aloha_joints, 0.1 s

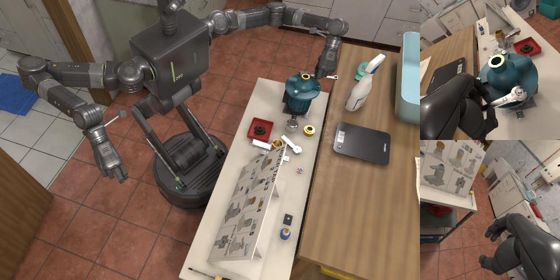R joints 73 131 -65 139 82 -48 28, 262 -470 1046, 11 -11 -99, 98 -16 12, 35, tips 15 22 125, 24 72 126, 6 72 125, -10 40 66, -21 39 60. L joints 49 74 -34 75 109 -88 -51, 420 475 956, -18 -8 -98, -61 79 5, 2, tips 17 -34 107, 18 -57 109, 7 -45 63, -10 -43 56, -22 -42 51. Torso joints 284. Base. Camera 876 -568 1976, -44 37 -82, 69 72 -4
[0.855, 1.288, -0.597, 1.314, 1.911, -1.541, -0.896, 0.02, 0.017, -0.034, 0.107, 0.018, -0.057, 0.109, 0.007, -0.045, 0.063, -0.010, -0.043, 0.056, -0.022, -0.042, 0.051, 1.269, 2.288, -1.130, 2.426, 1.425, -0.838, 0.494, 0.37, 0.015, 0.022, 0.125, 0.024, 0.072, 0.126, 0.006, 0.072, 0.125, -0.010, 0.040, 0.066, -0.021, 0.039, 0.060, 0.284, 0.000, 0.000, 0.000]

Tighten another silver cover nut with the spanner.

[0.867, 1.276, -0.599, 1.300, 1.905, -1.558, -0.912, 0.00, 0.017, -0.041, 0.102, 0.020, -0.049, 0.105, 0.007, -0.044, 0.063, -0.010, -0.043, 0.056, -0.021, -0.042, 0.051, 1.270, 2.288, -1.130, 2.426, 1.425, -0.838, 0.494, 0.37, 0.015, 0.021, 0.125, 0.024, 0.072, 0.126, 0.006, 0.071, 0.125, -0.010, 0.040, 0.066, -0.021, 0.039, 0.060, 0.284, 0.000, 0.000, 0.000]
